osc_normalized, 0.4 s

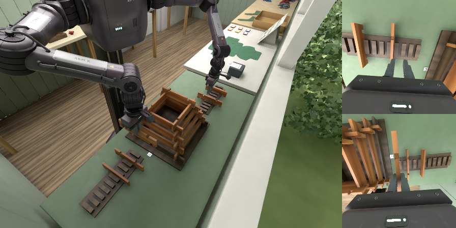R 439 -193 239, 0 0 -100, 24 -97 0, 9. L 402 416 120, 0 0 -100, 24 -97 0, 22. Base. Camera 854 -427 850, -47 50 -73, 69 72 5

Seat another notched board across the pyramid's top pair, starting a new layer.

[-0.063, 0.562, 0.172, -0.004, 0.000, 0.000, 1.00, 0.012, 0.174, -0.229, 0.000, 0.000, 0.000, 0.60, 0.000, 0.000, 0.000]
